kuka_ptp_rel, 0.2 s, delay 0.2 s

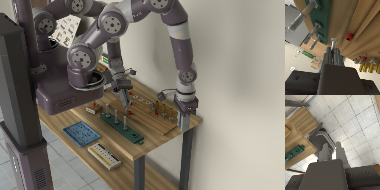R joints 42 41 7 118 1 14 -22, 319 -419 980, 0 1 -100, -34 -94 0, 20. L joints -1 69 35 72 -109 -50 -148, 367 23 829, -20 -72 -67, 94 4 -33, 9. Torso joints 836. Base. Camera -435 -1180 1749, 51 69 -52, 80 -60 0

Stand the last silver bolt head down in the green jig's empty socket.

L: PTP_REL {A1 -3.09, A2 2.60, A3 -1.79, A4 -3.19, A5 -3.18, A6 -3.24, A7 -1.34}
L: GRIP(0.0)
